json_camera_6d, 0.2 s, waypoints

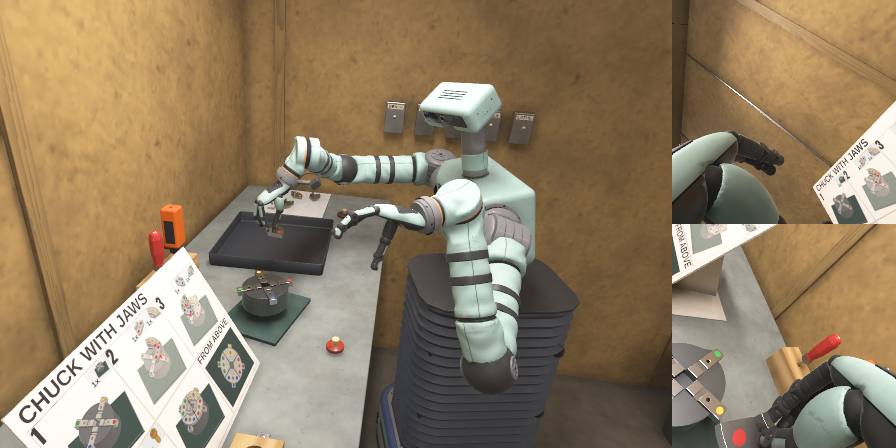R -166 3 1117, -4 91 42, -92 13 -36, 4, tips 13 30 105, 18 46 106, 4 48 105. L 35 41 731, -65 76 -4, 64 58 50, 81, tips 13 10 103, 18 -89 104, 3 -90 105. Base. Camera 678, 6 -91 -41
{"right": {"position": [-0.166, 0.003, 1.117], "rotation": [0.380, 0.404, -0.832, -0.924, 0.126, -0.361], "gripper": 0.004, "thumb": [0.013, 0.030, 0.105], "index": [0.018, 0.046, 0.106], "middle": [0.004, 0.048, 0.105]}, "left": {"position": [0.035, 0.041, 0.731], "rotation": [-0.406, -0.298, 0.864, 0.641, 0.581, 0.502], "gripper": 0.081, "thumb": [0.013, 0.010, 0.103], "index": [0.018, -0.089, 0.104], "middle": [0.003, -0.090, 0.105]}, "base": [0.000, 0.000, 0.000]}

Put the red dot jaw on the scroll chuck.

{"right": {"position": [-0.155, 0.034, 1.074], "rotation": [0.347, 0.409, -0.844, -0.937, 0.113, -0.331], "gripper": 0.000, "thumb": [0.015, 0.043, 0.100], "index": [0.017, 0.037, 0.102], "middle": [0.003, 0.044, 0.104]}, "left": {"position": [0.036, 0.041, 0.731], "rotation": [-0.405, -0.299, 0.864, 0.641, 0.582, 0.501], "gripper": 0.081, "thumb": [0.013, 0.010, 0.103], "index": [0.018, -0.089, 0.104], "middle": [0.003, -0.089, 0.105]}, "base": [0.000, 0.000, 0.001]}
